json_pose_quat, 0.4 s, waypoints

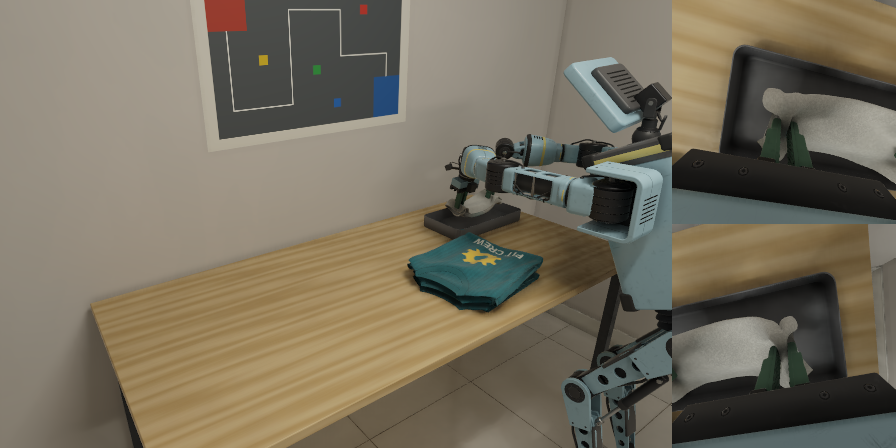R 696 -103 107, 21 0 -98, 0 -100 0, 12. L 697 81 104, 20 0 -98, -1 -100 0, 10. Base. Camera -503 1503 779, 76 -52 -39, -57 -82 -2
{"right": {"position": [0.696, -0.103, 0.107], "rotation": [0.000, -0.994, -0.001, -0.106], "gripper": 0.012}, "left": {"position": [0.697, 0.081, 0.104], "rotation": [0.000, -0.995, 0.004, -0.102], "gripper": 0.010}, "base": [0.000, 0.000, 0.000]}

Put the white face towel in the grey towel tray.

{"right": {"position": [0.694, -0.102, 0.078], "rotation": [-0.001, -0.994, 0.000, -0.106], "gripper": 0.007}, "left": {"position": [0.695, 0.080, 0.075], "rotation": [0.000, -0.995, 0.004, -0.103], "gripper": 0.005}}
